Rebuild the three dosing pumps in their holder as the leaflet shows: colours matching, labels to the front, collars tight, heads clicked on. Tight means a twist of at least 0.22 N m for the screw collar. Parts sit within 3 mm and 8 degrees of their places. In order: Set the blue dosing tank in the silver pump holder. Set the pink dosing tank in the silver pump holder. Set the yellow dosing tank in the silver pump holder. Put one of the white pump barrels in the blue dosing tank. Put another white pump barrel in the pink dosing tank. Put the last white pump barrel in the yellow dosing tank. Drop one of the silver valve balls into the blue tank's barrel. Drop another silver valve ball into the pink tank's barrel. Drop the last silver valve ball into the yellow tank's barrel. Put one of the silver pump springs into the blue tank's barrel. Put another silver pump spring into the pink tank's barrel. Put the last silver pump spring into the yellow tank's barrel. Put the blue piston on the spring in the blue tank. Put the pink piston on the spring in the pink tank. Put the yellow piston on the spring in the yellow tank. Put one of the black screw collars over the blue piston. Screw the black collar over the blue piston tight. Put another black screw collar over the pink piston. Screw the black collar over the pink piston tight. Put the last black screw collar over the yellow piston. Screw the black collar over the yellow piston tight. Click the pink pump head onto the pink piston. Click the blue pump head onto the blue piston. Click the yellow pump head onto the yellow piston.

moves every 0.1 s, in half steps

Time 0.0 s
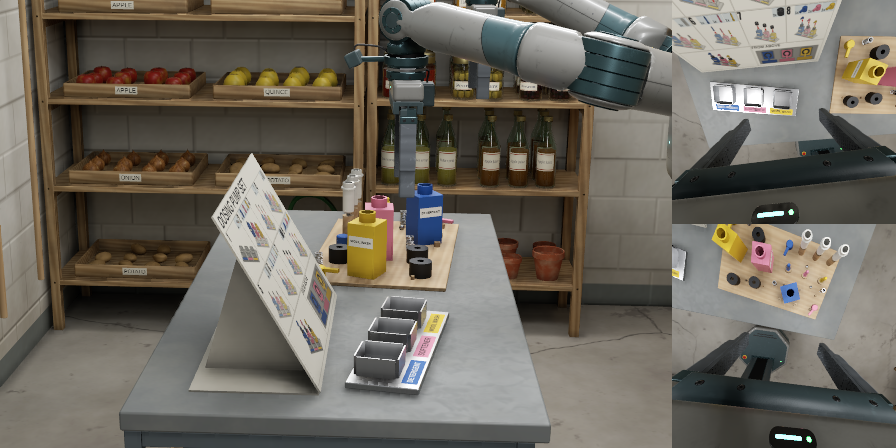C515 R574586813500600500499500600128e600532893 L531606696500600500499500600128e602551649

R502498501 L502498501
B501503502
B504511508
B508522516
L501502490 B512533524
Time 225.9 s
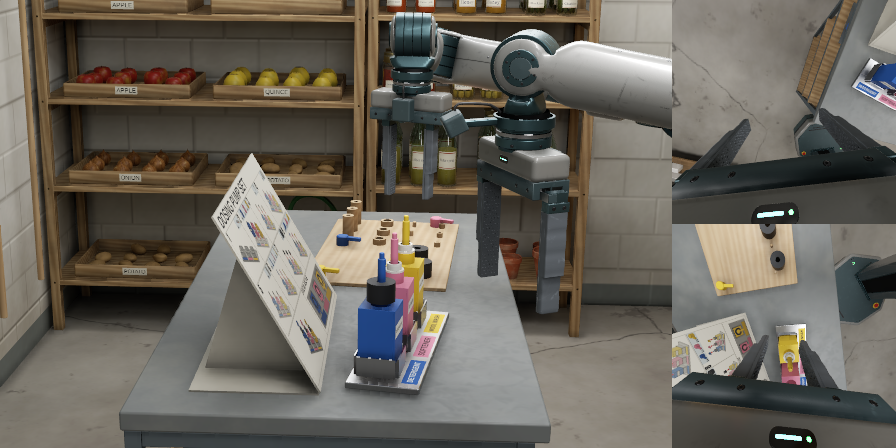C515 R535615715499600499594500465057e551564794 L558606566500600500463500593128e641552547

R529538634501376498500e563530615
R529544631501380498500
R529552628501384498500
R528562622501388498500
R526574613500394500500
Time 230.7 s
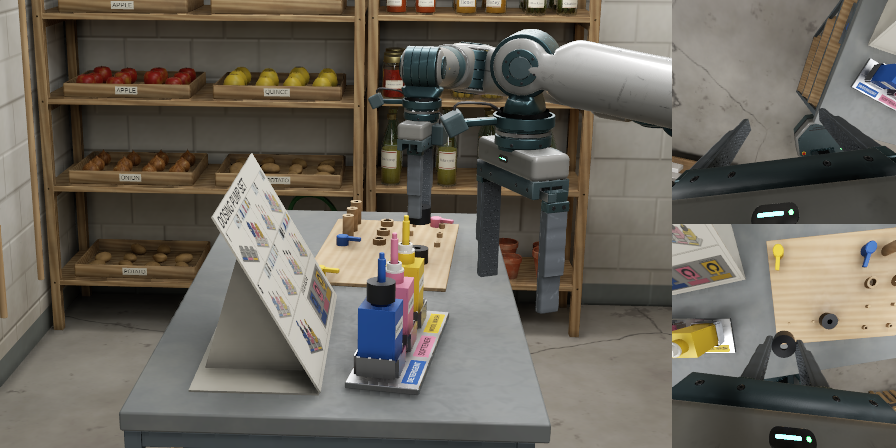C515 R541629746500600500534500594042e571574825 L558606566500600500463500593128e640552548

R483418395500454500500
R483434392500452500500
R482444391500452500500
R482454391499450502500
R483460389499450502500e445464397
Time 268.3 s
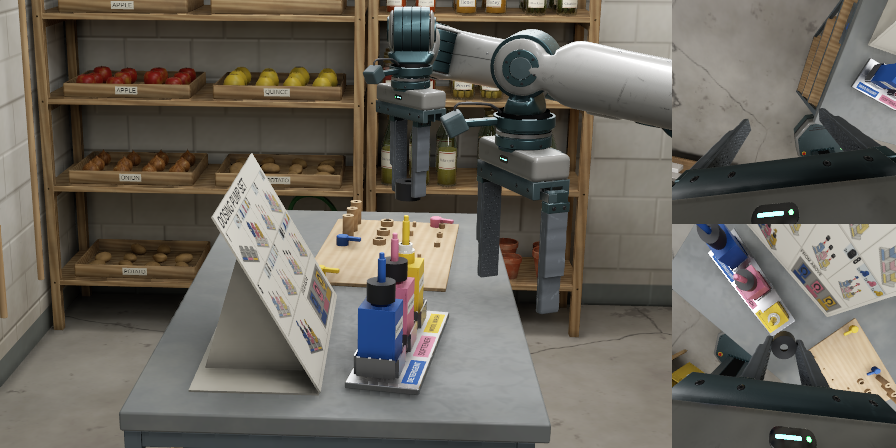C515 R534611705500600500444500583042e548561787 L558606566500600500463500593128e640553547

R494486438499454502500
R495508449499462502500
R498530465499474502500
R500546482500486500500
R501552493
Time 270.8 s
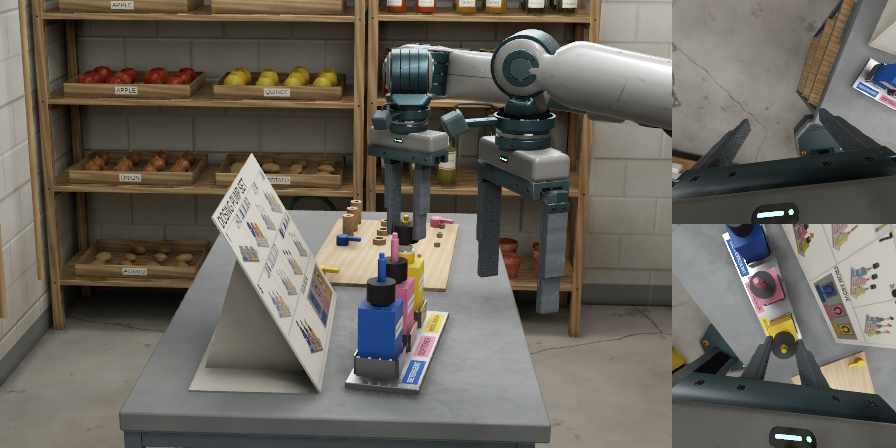C515 R533627695500600500424500565042e544570779 L558606566500600500463500593128e640553547

R502530501e498514496
R502524501e500508497
R502520501 Le493496505
hold
R502506501
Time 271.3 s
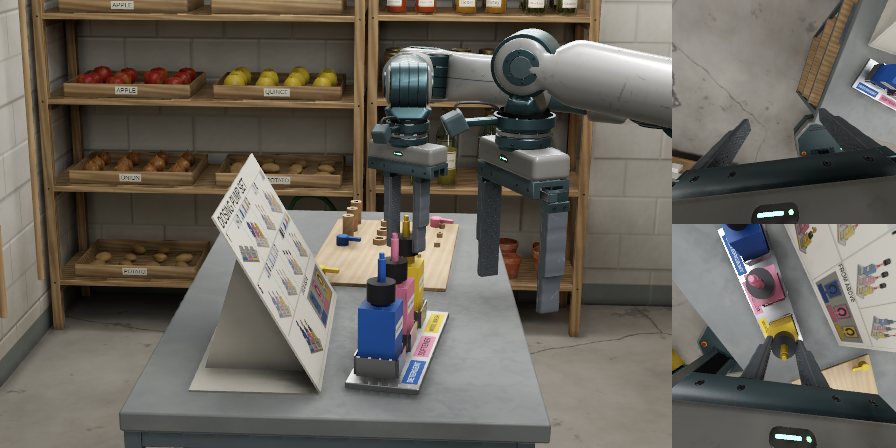C515 R533632695501600500424501565042e545571779 L558606566500600500463500593128e641552548

hold
hold
hold
R502502501500544500500
R502502501500590500500
R502504501500628500500
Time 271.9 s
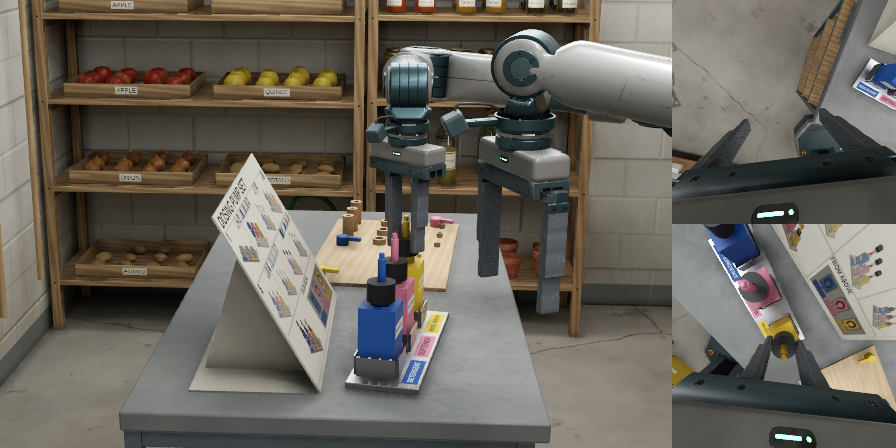C515 R533632695501600500439500579042e544571779 L558606566500600500463500593128e641552548

R502504501502640501500
R502504501502642501500
R502504501502642501500
R502504501500644500500
R502504501500644500500e500496497
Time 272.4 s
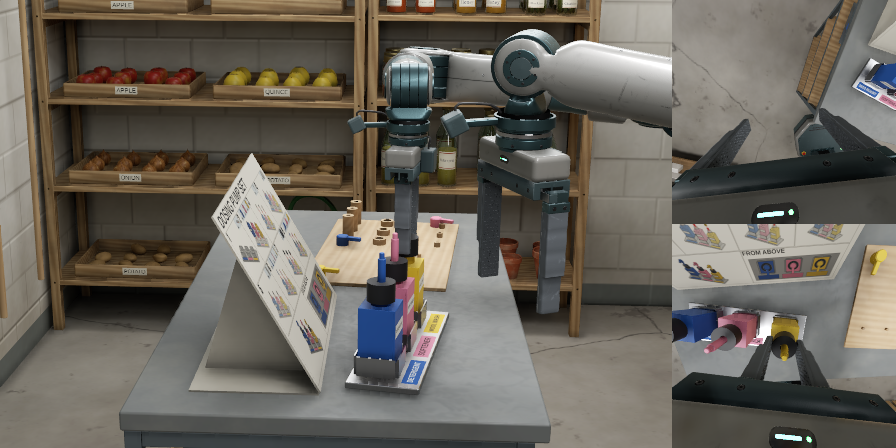C515 R533632695500600500525500597042e544572779 L558606566500600500463500593128e641552548

R502504501500644500500
R502504501500644500500
R502504501500644500500
R502504501500644500500
R503504503501644498500e498498493
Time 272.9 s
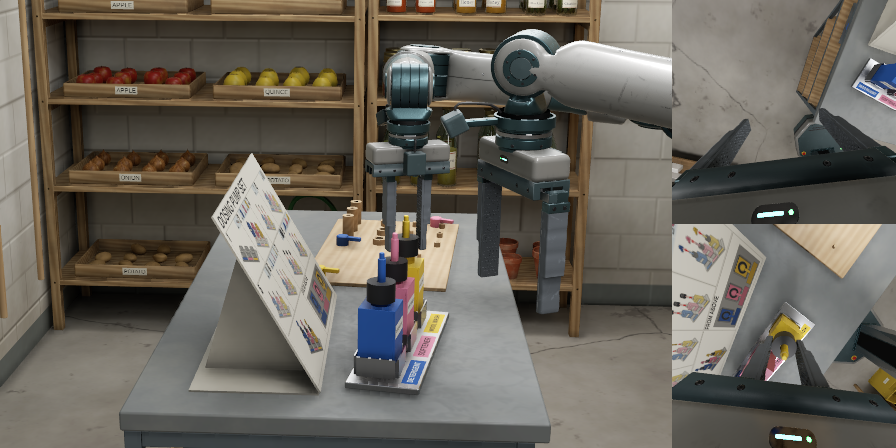C515 R532632694500600499596500527042e545571779 L558606566500600500463500593128e641552548

R503504503501644498500
R503504503501644498500
R503504503500642500500
R503504503500642500500e500494497
R503504503500644500500
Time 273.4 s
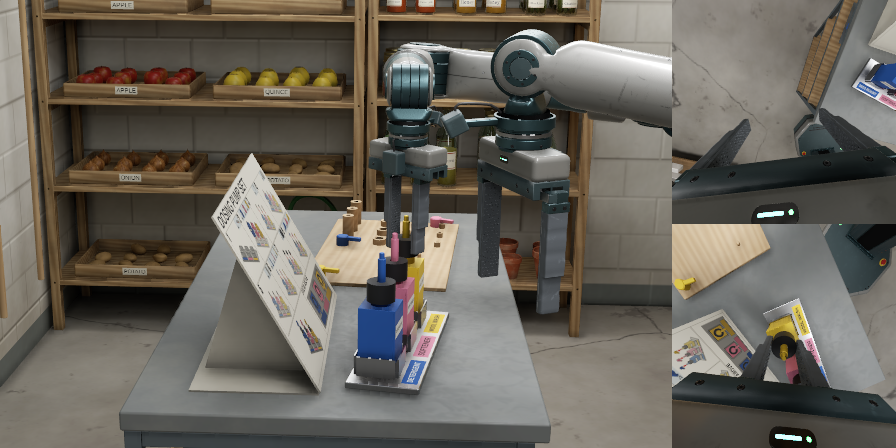C515 R532632695499600500565500424042e545569779 L558606566500600500463500593128e641552547

R503504503498644499500
R503504503498644499500
R503504503498644499500
R503504503498644499500e500494497
R503504503500644500500
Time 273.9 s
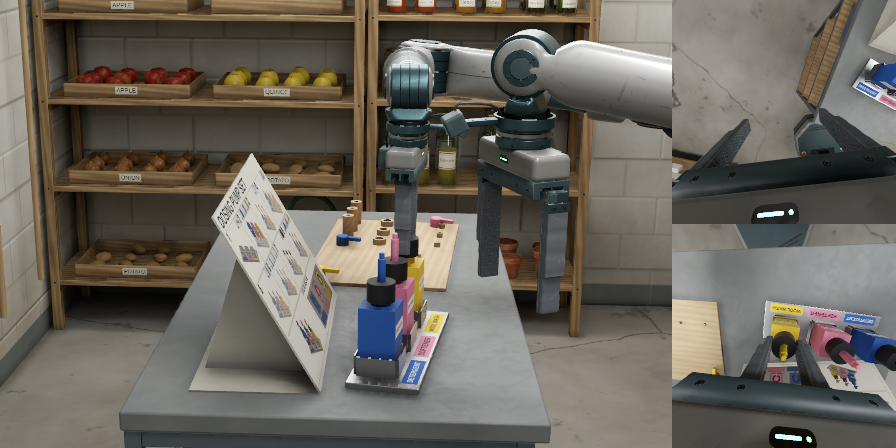C515 R532632695500600500468500405042e545568779 L558606566500600500463500593128e641552548

R503504503500636500500
R502504501500598500500
R502502501500554500512
hold
hold
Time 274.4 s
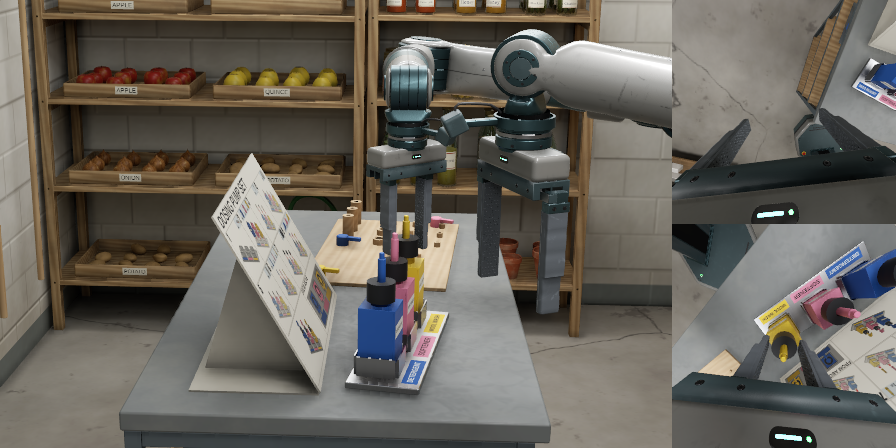C515 R532633695500600500418500443054e545567779 L558606566500600500463500593128e641552548

hold
R503498503500492500500
R503498503500454500500
R502498501500410500500
R502498501498376499500
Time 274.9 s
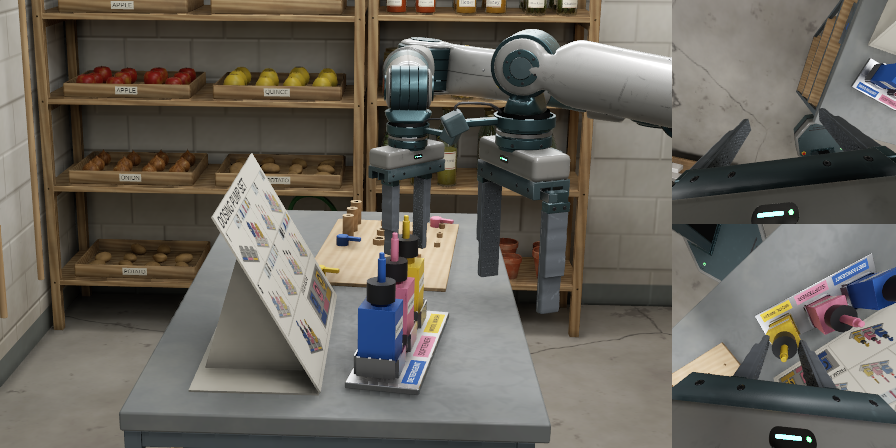C515 R532633695500600500431500427054e545568779 L558606566500600500463500593128e641552548

R503500500498362499500
R503498500500358500500e498504496
R502498501499358502500
R502498501499358502500
R502500501500358500500
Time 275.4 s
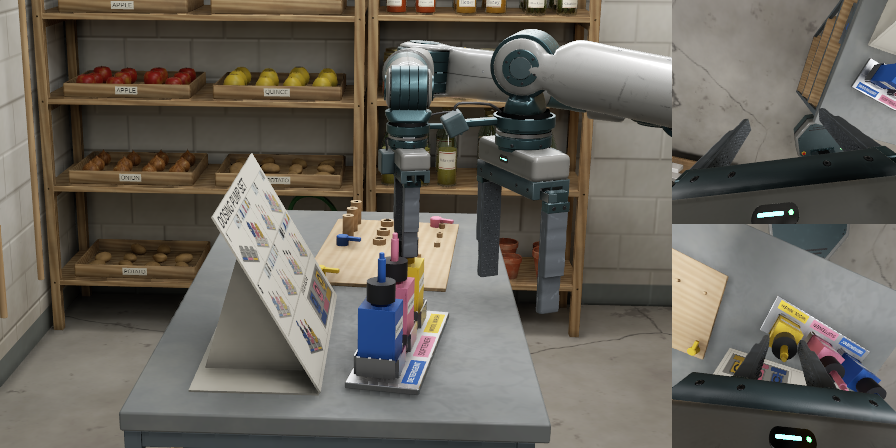C515 R532633695500600500516500401054e545569779 L558606566500600500463500593128e641552547

R503500500500358500500
R503498500500358500500e498506493
R502498501500358500500
R502496501500358500500
R502498501500358500500e498504493
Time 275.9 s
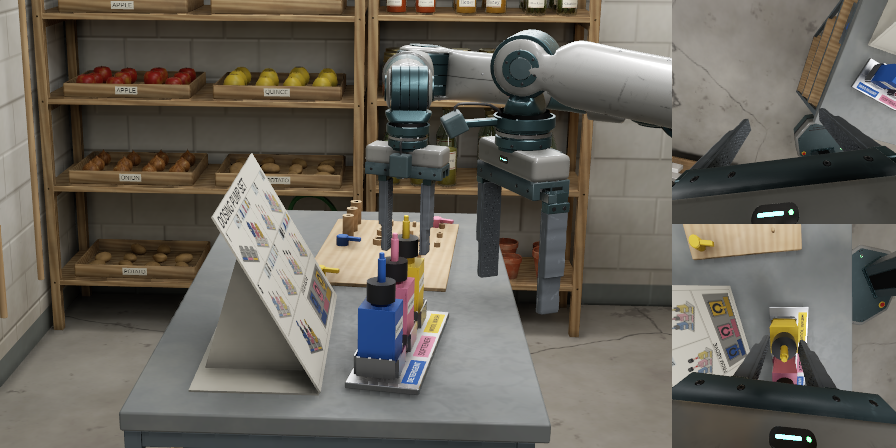C515 R532633695500600500596500473054e545571779 L558606566500600500463500593128e641552547

R502498501500358500500
R502498501500358500500
R502500501500358500500
R502500501500358500500
R503500500500358500500e500500497
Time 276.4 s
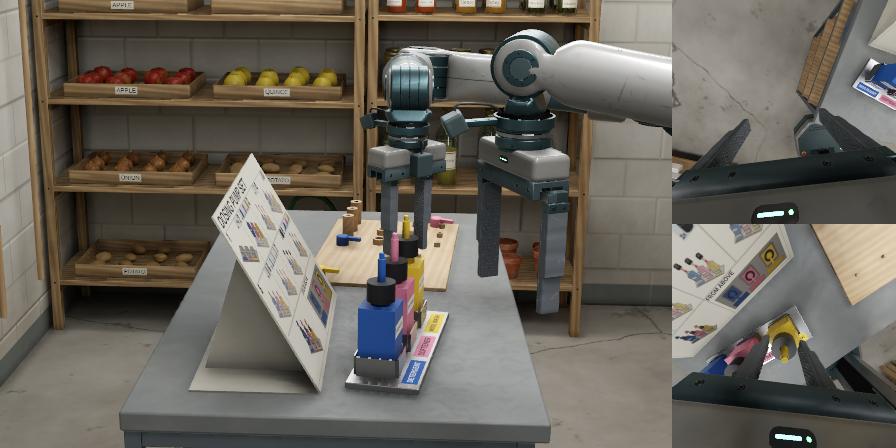C515 R532633695500600500572500569054e544572779 L558606566500600500463500593128e641551547

R504498501500358500500
R503496500500358500500
R502496501500358500500
R502498501500358500500
R503500503500358500500
